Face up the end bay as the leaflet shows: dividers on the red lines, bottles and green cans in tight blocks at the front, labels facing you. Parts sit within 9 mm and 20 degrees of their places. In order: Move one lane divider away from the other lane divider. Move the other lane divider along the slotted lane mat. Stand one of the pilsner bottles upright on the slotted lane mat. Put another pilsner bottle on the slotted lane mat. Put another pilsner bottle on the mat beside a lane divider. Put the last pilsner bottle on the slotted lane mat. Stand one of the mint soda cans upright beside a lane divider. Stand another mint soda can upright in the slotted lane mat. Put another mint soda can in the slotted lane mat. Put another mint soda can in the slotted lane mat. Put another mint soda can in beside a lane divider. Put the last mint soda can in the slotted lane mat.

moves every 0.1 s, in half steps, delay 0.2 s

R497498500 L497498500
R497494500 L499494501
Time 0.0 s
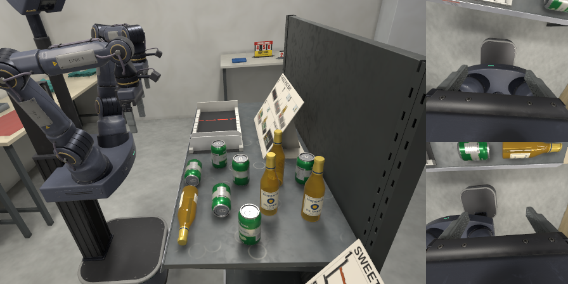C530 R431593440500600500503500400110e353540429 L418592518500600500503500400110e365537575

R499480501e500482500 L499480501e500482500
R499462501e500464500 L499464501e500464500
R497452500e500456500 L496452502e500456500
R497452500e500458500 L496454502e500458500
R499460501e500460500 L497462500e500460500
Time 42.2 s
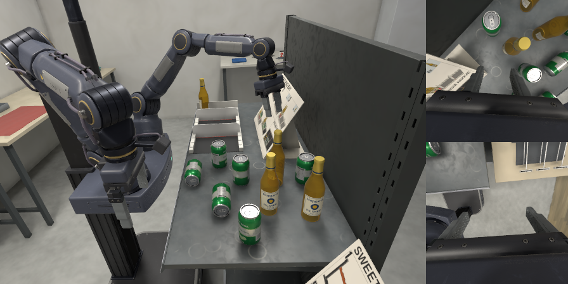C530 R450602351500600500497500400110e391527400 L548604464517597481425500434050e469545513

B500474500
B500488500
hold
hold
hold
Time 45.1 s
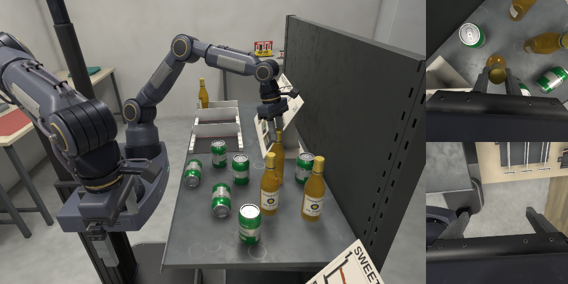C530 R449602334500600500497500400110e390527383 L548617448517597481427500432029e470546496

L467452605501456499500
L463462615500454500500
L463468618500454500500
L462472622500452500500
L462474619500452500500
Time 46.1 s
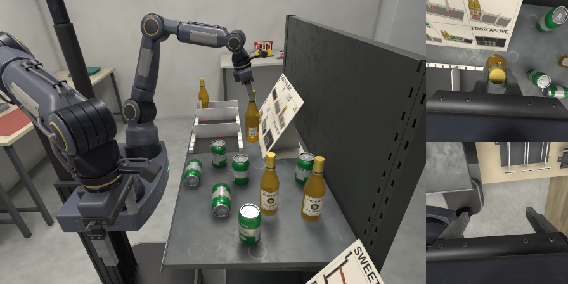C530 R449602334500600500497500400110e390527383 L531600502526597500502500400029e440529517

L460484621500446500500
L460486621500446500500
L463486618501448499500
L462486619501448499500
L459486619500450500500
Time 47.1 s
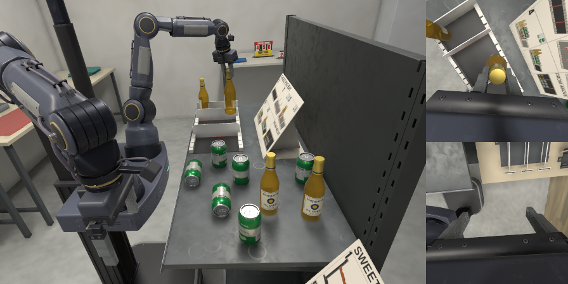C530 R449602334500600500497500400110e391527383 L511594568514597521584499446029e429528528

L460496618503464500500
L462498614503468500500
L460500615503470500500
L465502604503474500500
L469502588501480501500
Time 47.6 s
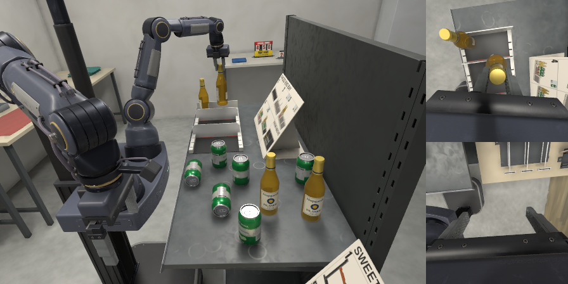C530 R449602334500600500497500400110e390527383 L500594600506597525598500478029e440533532

L479500559500486500500
L486500536503490500500
L492496515
hold
hold
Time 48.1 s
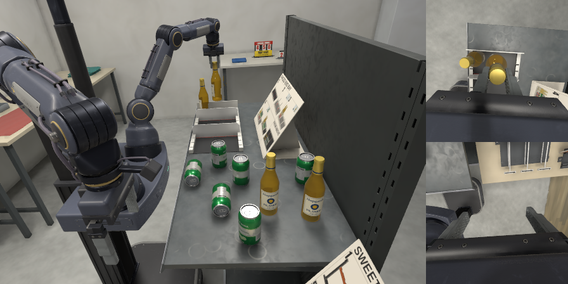C530 R449602334500600500497500400110e390527383 L494596621501597526600500496029e449541541

hold
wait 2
L497494494
L497494492
hold
hold
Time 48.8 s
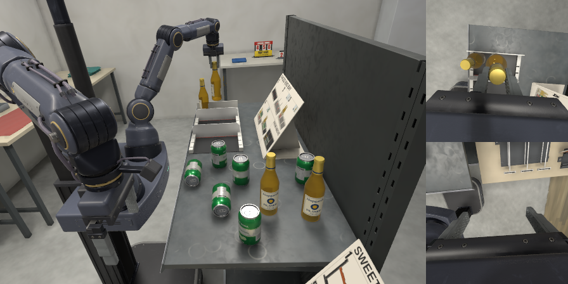C530 R449602334500600500497500400110e390527383 L494596622501597526600500496029e449541542

hold
L494510497499500499500
L488532495
L483556498
L480568501499500501500
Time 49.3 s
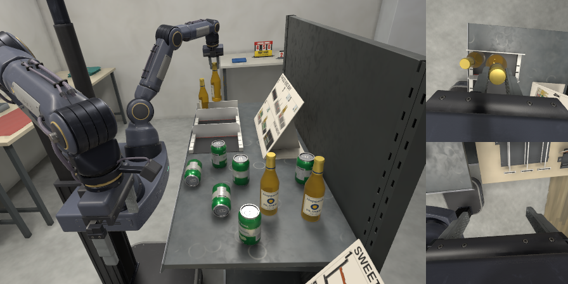C530 R449602334500600500497500400110e390527383 L493598621502597526600499496029e448541541

L480570501
L485558502
L489542501
L493526499
L497508497
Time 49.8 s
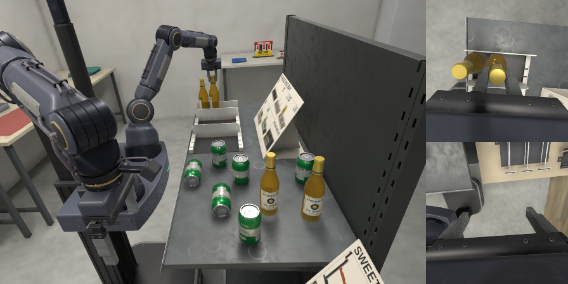C530 R449602334500600500497500400110e390527383 L489616622501597525600500496029e448541542

hold
L497498497
hold
L497500497500500500512
hold
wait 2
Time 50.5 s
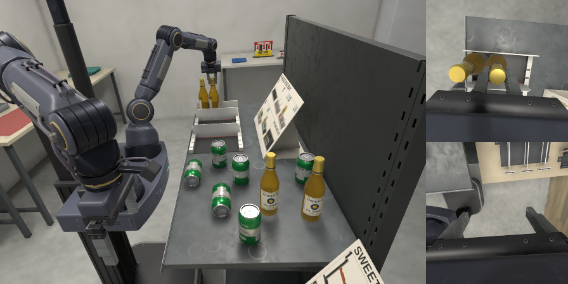C530 R449602334500600500497500400110e390527383 L489619622501597525600500496029e448542542

hold
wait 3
L499500501
hold
hold
hold
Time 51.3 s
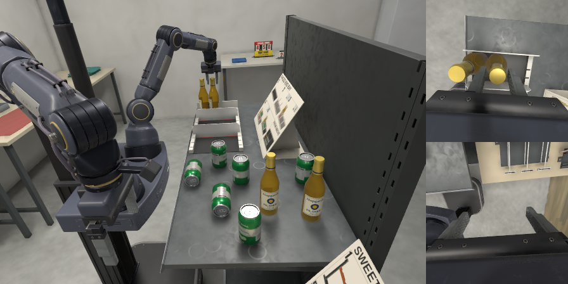C530 R449602334500600500497500400110e390527383 L489619622501597525600500496041e449542542

L499474499
L499450499
L497438500
L497440497
L501456484499508501500
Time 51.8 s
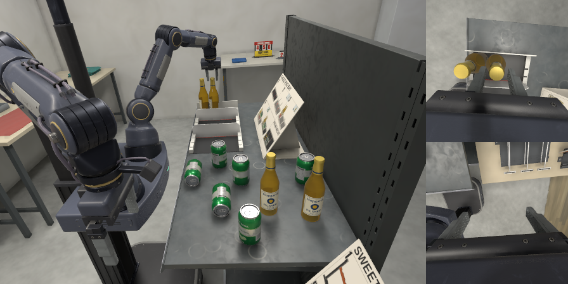C530 R449602334500600500497500400110e390527383 L489613622501597525600500496041e448541542

L507472466499516501500
L512486436497520500500
L518490409497522500500
L521492387497526500500
L525492377497528500500
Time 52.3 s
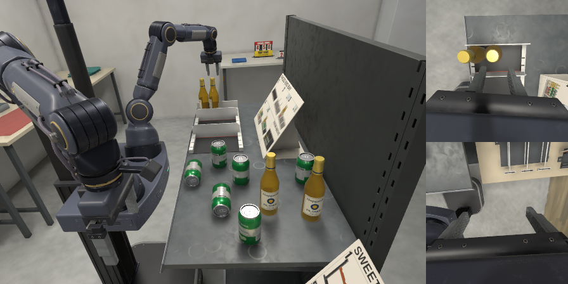C530 R449602334500600500497500400110e390527383 L491604612504597524599500485041e443536538

L524494376497528500500
L526496373497528500510
L525498374499528501500
L525498374499530501500
L525498377497530500500
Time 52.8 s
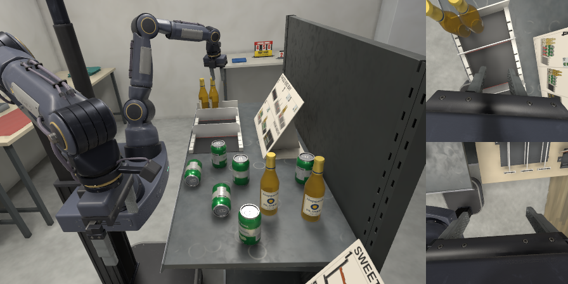C530 R449602334500600500497500400110e390527383 L499603579509597521592500460041e427529530

L525498374497530500500
L525500374499530499500
L525500377499530499500
L525500377499532499500
L527500376501532499500
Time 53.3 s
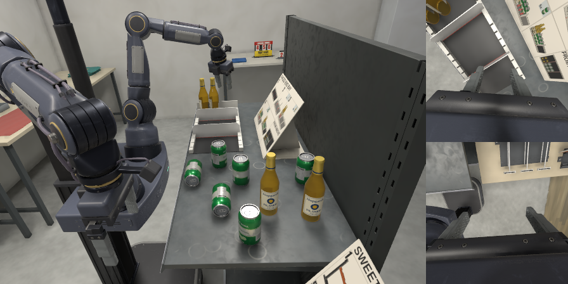C530 R449602334500600500497500400110e390527383 L506603545515597517576500436051e422527529

L525500374501532499500
L525500374500532497500e531496466
L525500380500532497500
L523498386500532497500
L518500411501526499500
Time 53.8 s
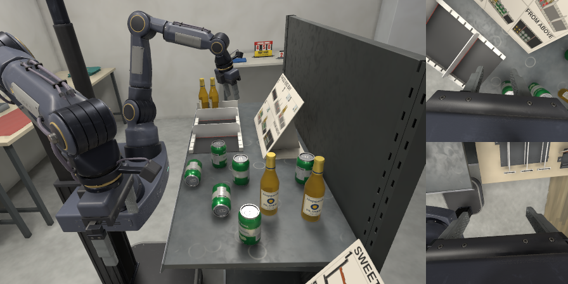C530 R449602334500600500497500400110e390527383 L514603510520597512554499416051e427526523

L514500429503522497500
L514500431500514497500
L515500419
L519500401
L521500387
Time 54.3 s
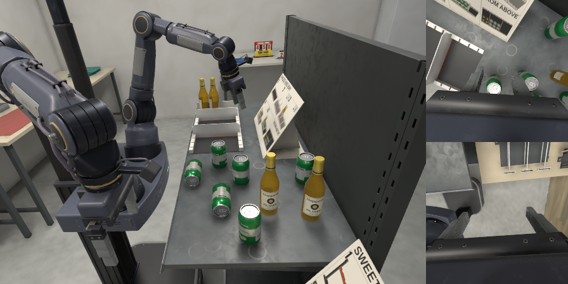C530 R449602334500600500497500400110e390527383 L519603487524597509536500407051e435526515

L522502377
L524502379
L524500379
L523500380
L523500380
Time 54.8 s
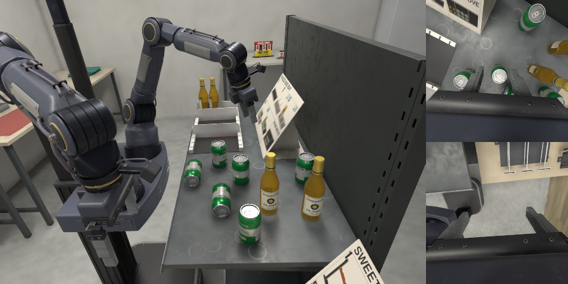C530 R449602334500600500497500400110e390527383 L526604455524597510537500407051e448531496

L524500379
L521500384
L521500397
L516500420
L510500447
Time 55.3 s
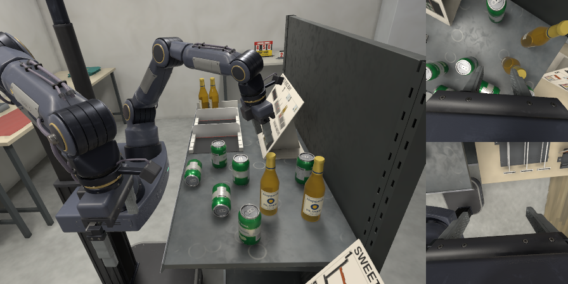C530 R449602334500600500497500400110e390527383 L532604422524597510536500407051e459544472

L506498470
L502498483
hold
hold
hold
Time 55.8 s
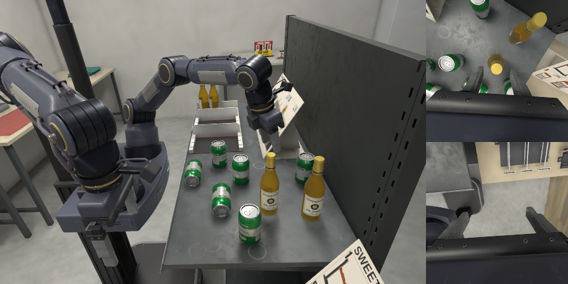C530 R449602334500600500497500400110e390527383 L535604411524597509536500407051e464557459

hold
hold
hold
L499498504
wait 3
L497514503
L497532503
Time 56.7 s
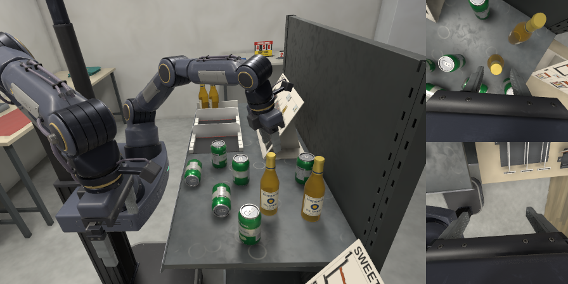C530 R449602334500600500497500400110e390527383 L535604411524597509536500407051e464557459

L497544503
L497550503
L499544501
L499536501500500500460
L497524503500500500460
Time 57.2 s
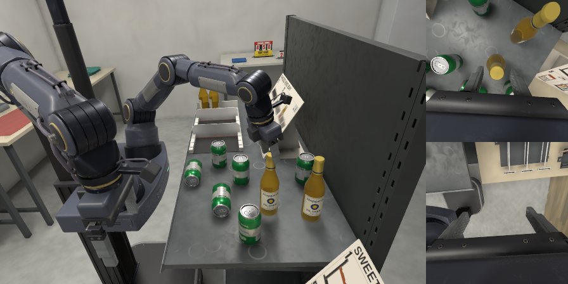C530 R449602334500600500497500400110e390527383 L535615411524597509536500407051e464556460

L497514503500500500460
hold
L497500503
L497498503500500500464
hold
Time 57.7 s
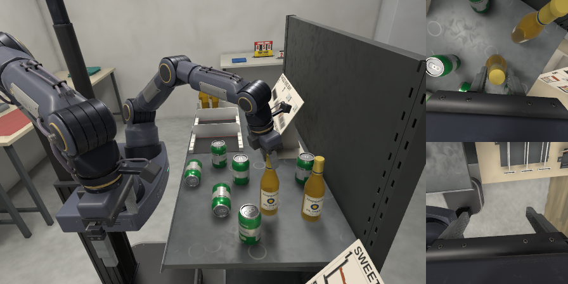C530 R449602334500600500497500400110e390527383 L535620411524597510536500407030e464557460

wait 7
L497484506500502500500
L498470511500506500500
L500462533499514499500
L500462557499520499500
L499462588500524500500
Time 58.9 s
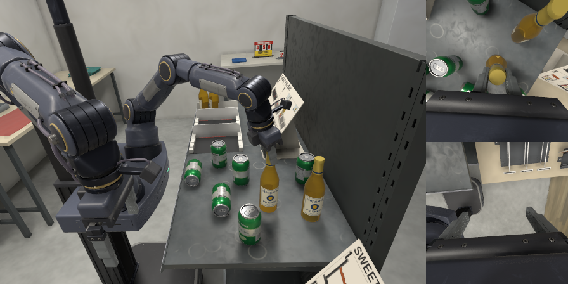C530 R449602334500600500497500400110e390527383 L535617413524597509533500406029e464555461

L498464609500526500500
L496466621500528500500
L495466622500528500500
L493470621500526500500
L492472622501528499500
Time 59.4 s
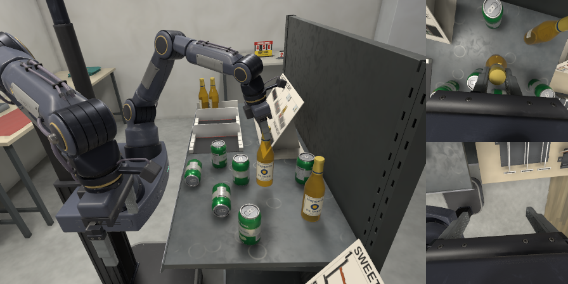C530 R449602334500600500497500400110e390527383 L535609439526597502509499400029e459540482

L487474621503528500500
L485474621501528501500
L483476623500530500500
L482478621500532500500
L478478623500532500500
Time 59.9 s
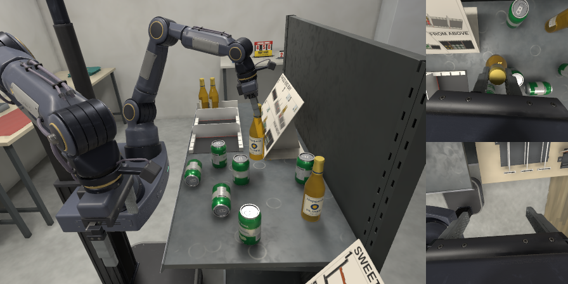C530 R449602334500600500497500400110e390527383 L533602471525597495483500401029e450532507

L476480619500532500500
L472480620501532499500
L466484618501532499500
L462484619500534500500
L460486615500534500500
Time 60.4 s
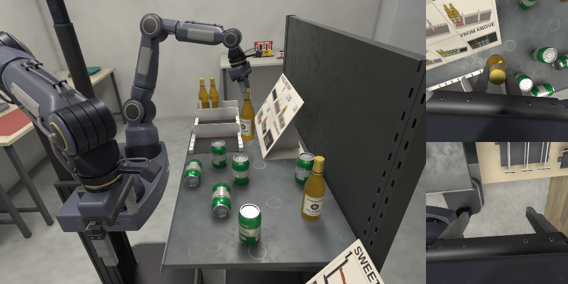C530 R449602334500600500497500400110e390527383 L526598504523597488454500411029e438530525

L457488615501532499500
L455490615501530499500
L452490613501530499500
L447492614501530499500
L444492612501528501500
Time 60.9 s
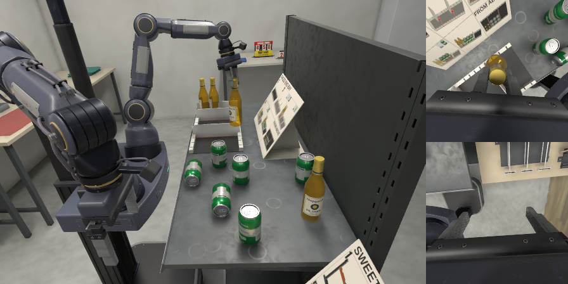C530 R449602334500600500497500400110e390527383 L515596536518596481430499429029e428529532

L443494610501526501500
L443496608501524499500
L439496612501522499500
L437496611500520500500
L440498608500520500500
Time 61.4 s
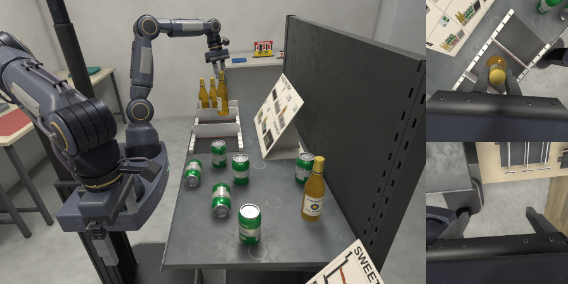C530 R449602334500600500497500400110e391527383 L500595566514596477414500448029e427531536

L437498611503518500500
L440498605503516500500
L445498593501514499500
L453500582500512500500
L466498558501508501500
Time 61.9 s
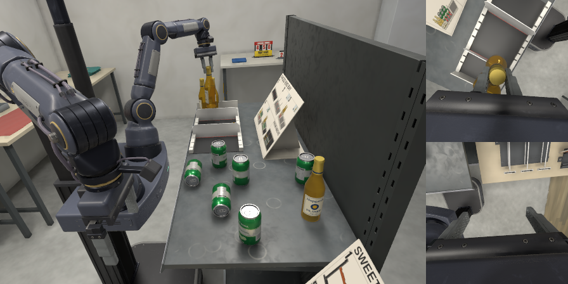C530 R449602334500600500497500400110e391527383 L484595595509596475407500463029e433536545

L478498534501504501500
L489496512501502499500
hold
hold
hold
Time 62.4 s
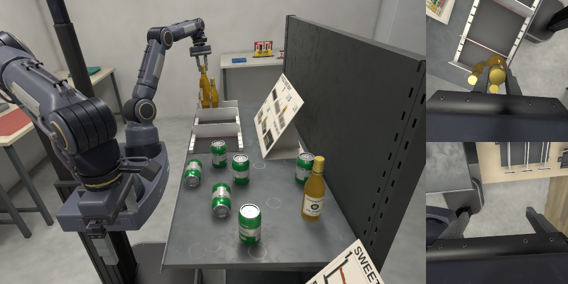C530 R449602334500600500497500400110e391527383 L478596607508597475405500469029e436543552

hold
hold
L498494496
L498494493
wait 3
L492516500
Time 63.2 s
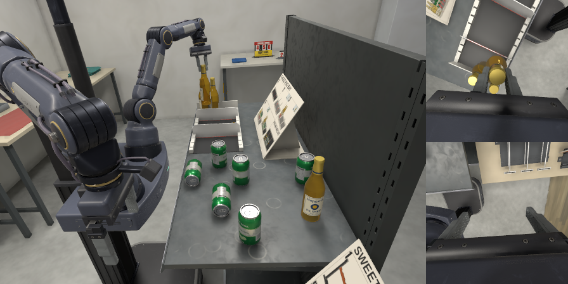C530 R449602334500600500497500400110e390527383 L478596606508597476405500469029e436542552

L486540501497500500500
L480562501
L482572499
L481566497
L484552497
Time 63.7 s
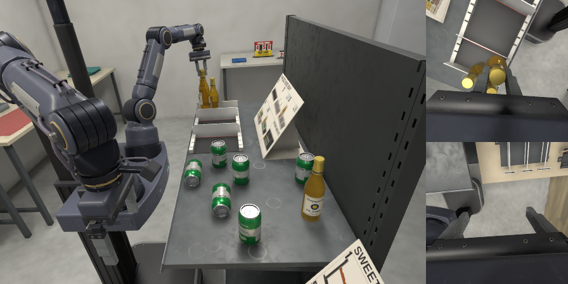C530 R449602334500600500497500400110e390527383 L476605607508596474405500468029e435542552

L491536498
L496524499
L499508499
hold
hold
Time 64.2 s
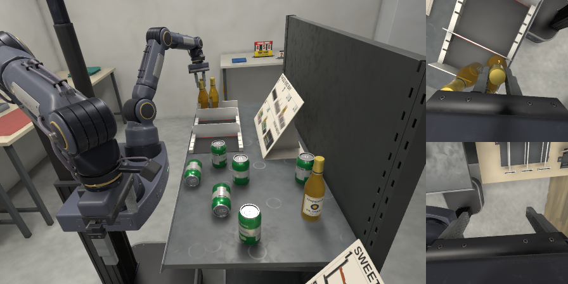C530 R449602334500600500497500400110e390527383 L473619607508596474405500469029e435543553

L499502499500500500512
hold
hold
hold
L499500499
hold
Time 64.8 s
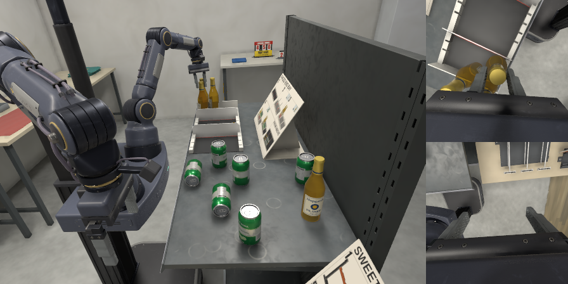C530 R449602334500600500497500400110e391527383 L473619606508596474405500469041e435543553

hold
R516488509501496499460 L499476499
R538474521504492498460 L499452499
R563460535506488497460 L499436499
R580456546507484495460 L497436497500498500500
R595456556508478494463 L494444492502488504500
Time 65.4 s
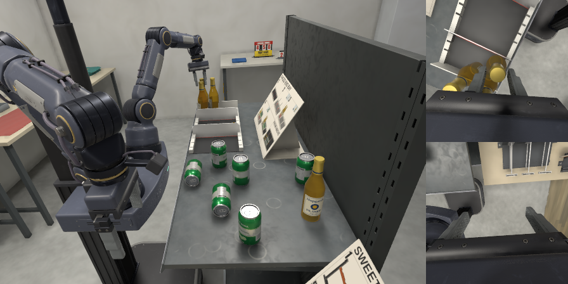C530 R453599336500600501500501400102e392527382 L473615607508596474405500468041e434542553

R599462558511474491500 L491460481503476508500
R605468560512470490500 L481468458505458513500
R606476561512468487500 L472474439508442515500
R606482561513466485500 L464482427509434517500
R608488566512464484500 L461490421512430516500
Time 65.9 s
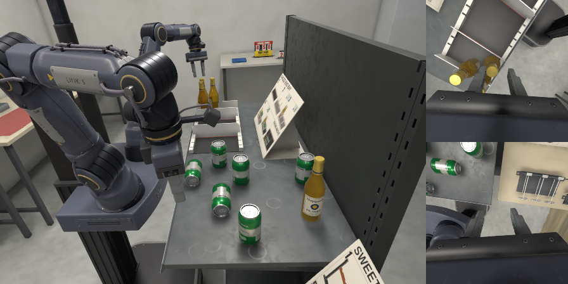C530 R479588352505599510521509403050e403527375 L471602602507597478413495451041e430537546

R608494566510464483500 L459498417512428516500
R606498564512464481500 L459502417512428514500
R609504564513464480500 L462504420510432509500
R606510561510468480500 L467506429510444507500
R611516565508470480500 L473506449509454505500
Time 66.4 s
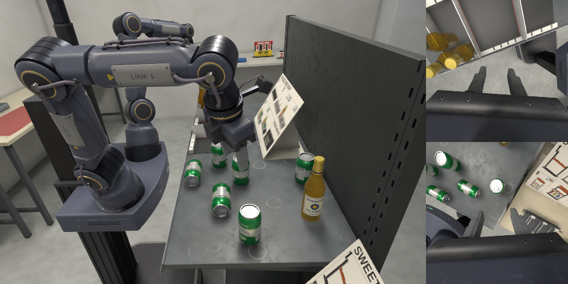C530 R509585370514596524554513417050e424530370 L461600581503600493462494408041e407527529

R609522564508472480500 L483504471506468503500
R608528563506474481500 L492502488501482501500
R603532562505478483500
R603538562503482484500
R599542558504484487500
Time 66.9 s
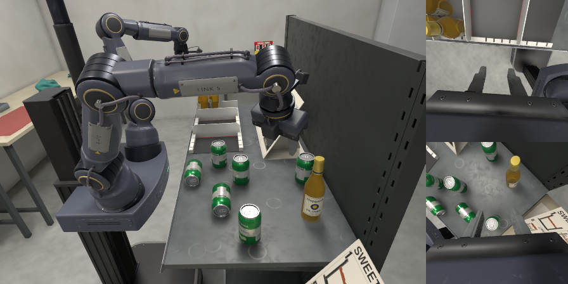C530 R538590387520591536577508436050e448539370 L456602569500600500497500400041e396526522

R589542548502488489500
R574540540501492490500
R551528527501494493500 L497498500
R529516516
R512506505
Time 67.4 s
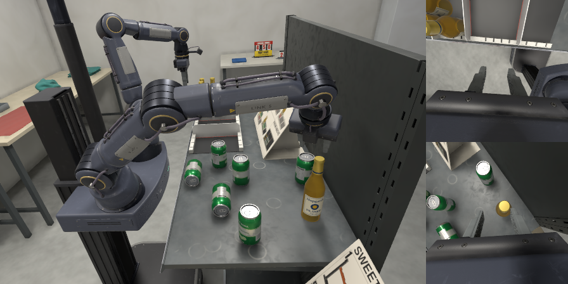C530 R563601401524587542585502448050e471556377 L456602569500600500498500400041e396526522

R501502501500500497500
hold
R497498497
hold
hold
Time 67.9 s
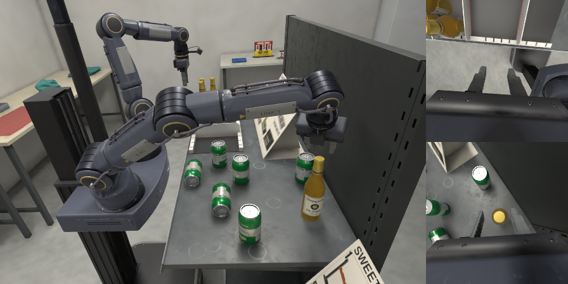C530 R568604404525587543586500449050e475559379 L456602569500600500498500400041e396526522

R497498497
L497500500
R497498497
hold
hold
hold
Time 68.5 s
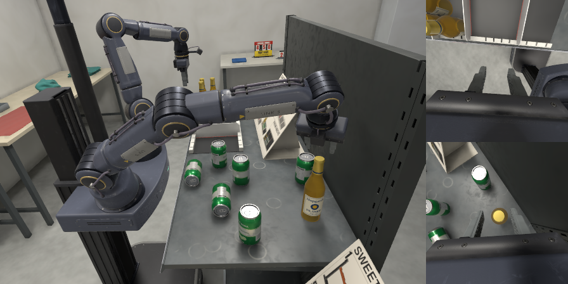C530 R568604403525587543586500449050e474559379 L456602569500600500498500400041e396526522

R499514499
R500532497
R498546496
R500552497
R499548499
R497540500500500500460
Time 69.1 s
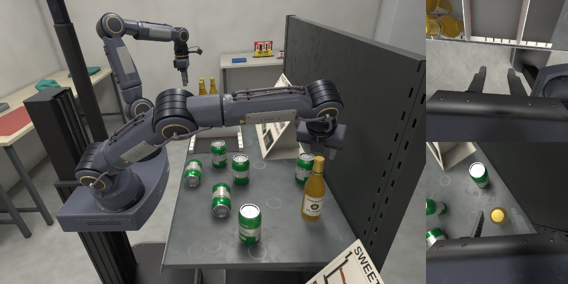C530 R568610403525587543586500449050e474560377 L456602569500600500498500400041e396526522

R497524500500500500460
R496514499500500500460
R497506497500500500460
R499500499500500500468
hold
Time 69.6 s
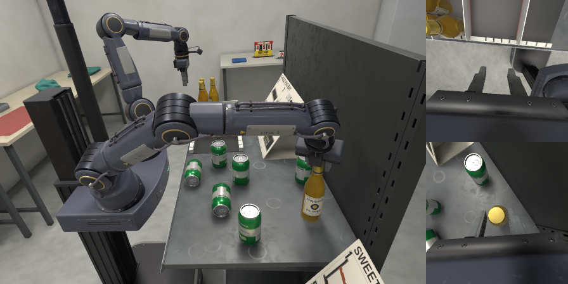C530 R568619403525587543586500449032e475562376 L456602569500600500498500400041e396526522

hold
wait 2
R496474499
R490446499
R476408503
R458386502
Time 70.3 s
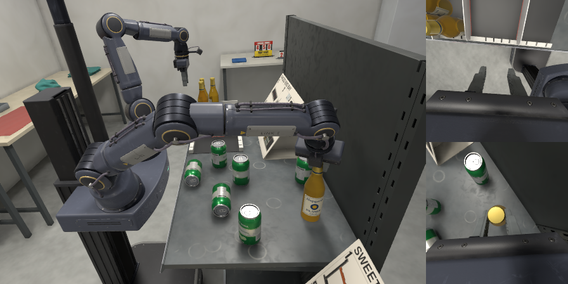C530 R568619403524587543586501449029e475562376 L456602569500600500498500400041e396526522

R445378501
R443380500
R450396501
R462416500
R473442500
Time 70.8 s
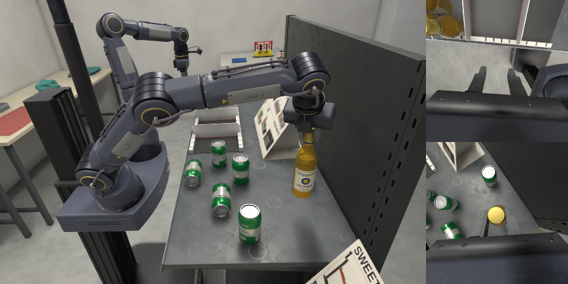C530 R557591403525587543586500449029e465549376 L456602569500600500498500400041e396526522

R483468501
R490480499
R492482500
R493486499
hold
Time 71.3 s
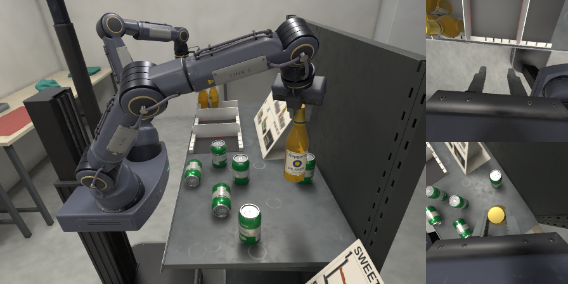C530 R551578403525587543586500449029e460545377 L456602569500600500498500400041e396526522

hold
hold
B500502500
B500510500
B500520500
B500531500
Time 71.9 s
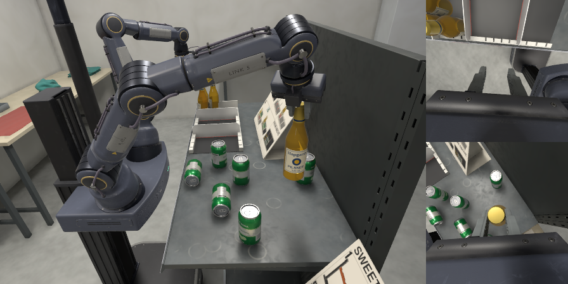C530 R550577403525587543586500449029e459544377 L456602569500600500498500400041e396526522

B500541501
B499549501
B499556500
L497500503 B499561500
B500565501
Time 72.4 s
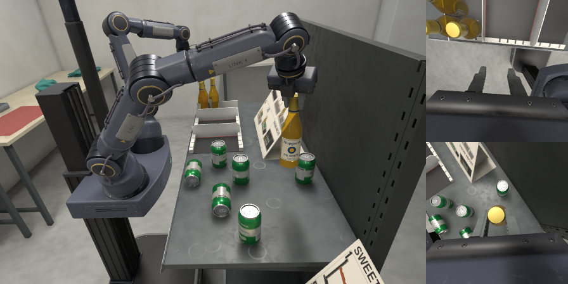C530 R551577421525587543586500450029e460544396 L456602587500600500498500400041e396526540

B500566501
B499566501
B499567501
B500563501
B500556500
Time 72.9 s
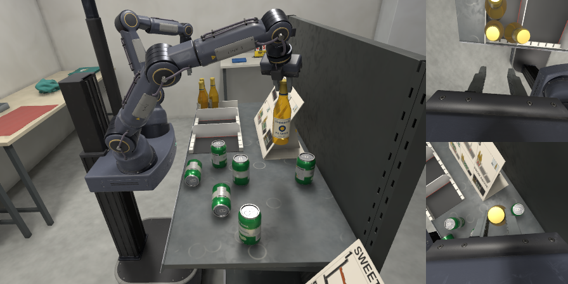C530 R552577457525587543586500450029e461544430 L457602622500600500498500400041e397526575

B500551500
B499541500
B499532501
B500522501
B500512500
